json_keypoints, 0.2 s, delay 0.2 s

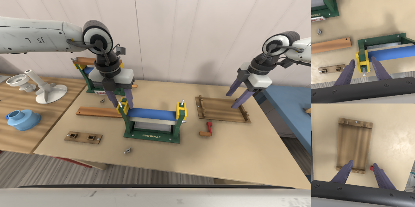R 490 -380 159, 0 0 -100, -99 11 0, 70. L 428 141 195, 0 0 -100, -11 -99 0, 58. Base. Camera 146 0 548, 63 0 -77, 0 -100 0
{"right": {"points": [489.7, -380.0, 278.7, 534.3, -385.5, 158.7, 445.0, -375.2, 158.7]}, "left": {"points": [428.6, 141.0, 315.2, 424.1, 102.6, 195.1, 432.6, 179.6, 195.2]}, "base": [0.0, 0.0, 0.000]}

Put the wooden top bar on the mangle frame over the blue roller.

{"left": {"points": [430.1, 143.5, 339.0, 426.3, 105.0, 219.0, 433.1, 182.2, 219.0]}, "base": [-0.2, 0.0, 0.000]}
